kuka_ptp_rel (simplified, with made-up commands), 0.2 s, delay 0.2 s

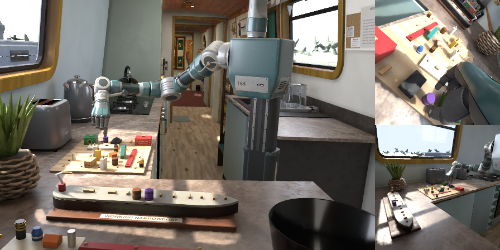R joints -29 55 47 77 97 -88 -82, 297 -570 52, 2 3 -100, 70 71 4, 20, tips 15 23 124, 15 71 125, 7 44 74, -10 40 66, -22 39 60. Torso joints 811. Base. Camera 1281 546 419, -80 -56 -21, -57 82 4

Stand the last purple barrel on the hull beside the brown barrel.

PTP_REL {A1 -0.21, A2 -0.53, A3 -1.40, A4 -0.54, A5 0.28, A6 1.82, A7 -1.48}
GRIP(19.2)
SET_torso({t1 1.1})
